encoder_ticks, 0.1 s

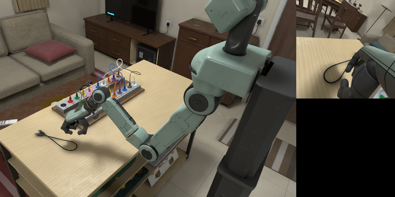R joints -4 19 107 24 -93 -22, 623 145 60, -3 10 -99, 80 59 3, 11, tips 22 35 129, 24 78 131, 8 52 89, -13 48 80. Torso joints 572. Base. Camera -118 680 931, 43 -69 -58, -81 -58 9
2000,2260,3268,2318,985,1797,11,22,35,129,24,78,131,8,52,89,-13,48,80,572,0,0,2048

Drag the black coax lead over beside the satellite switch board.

2019,2246,3258,2373,995,1791,11,22,36,129,24,78,130,8,53,90,-13,48,80,572,0,0,2048
